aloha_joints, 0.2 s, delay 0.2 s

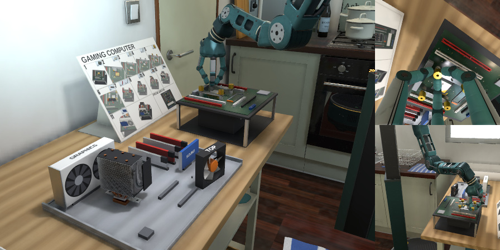R joints 62 22 79 21 -67 147, 337 -412 141, 0 1 -100, -85 53 0, 18, tips 0 -19 152, 15 9 153, -13 8 151. Torso joints 824. Base. Camera 431 759 488, 0 -91 -41, -100 0 0
[1.089, 0.387, 1.378, 0.368, -1.171, 2.568, 0.12, 0.000, -0.019, 0.152, 0.015, 0.009, 0.153, -0.013, 0.008, 0.151, 0.824, 0.000, 0.000, 0.000]

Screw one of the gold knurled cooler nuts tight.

[1.155, 0.556, 1.092, 0.687, -1.554, 1.712, 0.21, 0.000, -0.024, 0.152, 0.021, 0.012, 0.152, -0.020, 0.011, 0.153, 0.824, 0.000, 0.000, 0.000]
